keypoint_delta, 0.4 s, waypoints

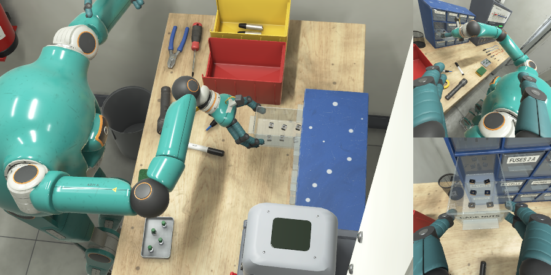R 14 1568 969, 77 63 -12, -15 0 -99, 84, tips 0 -54 146, 12 47 146, -12 47 147. L -357 1374 1244, 36 38 -86, -81 -34 -49, 126, tips 0 75 145, 12 -74 147, -12 -74 147. Camera 2654, -7 86 51, 100 8 0

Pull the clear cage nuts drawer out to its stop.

R494500501499500507499500494t500496500i500504500m500504500 L499500500
